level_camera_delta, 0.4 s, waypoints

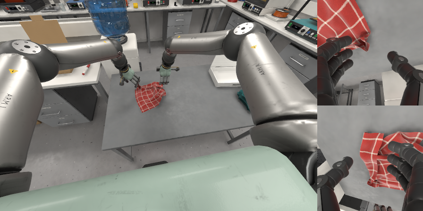R 27 541 624, -14 95 29, 15 31 -94, 58, tips 0 -39 145, 23 37 147, 0 37 147, -23 37 147. L -196 539 580, 6 96 27, -95 -2 31, 59, tips 0 39 145, 23 -38 146, 0 -38 146, -23 -38 147. Base. Head -10 55. Camera 1427, 0 82 57, 100 0 0

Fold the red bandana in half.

R507489492498500498501t500500500i500500500m500500499 L496489491498511503501t500500500i500501500m500500500r500500500
